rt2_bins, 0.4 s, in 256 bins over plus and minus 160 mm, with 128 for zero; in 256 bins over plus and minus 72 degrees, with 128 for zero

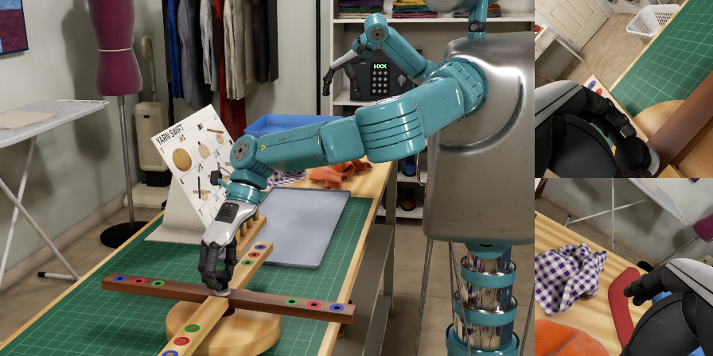R 505 -335 276, 0 0 -100, 98 -20 0, 96, tips 15 -12 123, 21 106 124, 4 106 125. L 368 602 112, 2 -2 -100, 1 -100 2, 35, tips 16 -21 124, 24 -71 125, 7 -72 125. Base. Camera -202 1489 624, 45 -84 -30, -89 -46 -3

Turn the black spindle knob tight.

0 128 128 128 128 128 128 0 128 128 128 128 128 128 128 128 128 129 128 128 128 128 53 219 129 114 124 127 136 126 128 135 126 128 128 128
